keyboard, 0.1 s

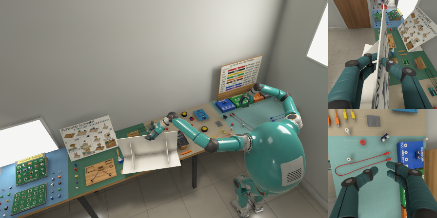R 615 1308 1485, -36 92 13, -29 -24 93, 18, tips 0 -18 145, 12 17 146, -12 17 147. L -206 1088 968, -78 62 -11, -16 -2 99, 0, tips 0 4 144, 12 -11 145, -12 -8 146. Base. Camera 2305, -6 66 75, 100 8 0

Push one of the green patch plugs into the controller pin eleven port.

R> x1 B 0 3 0.0
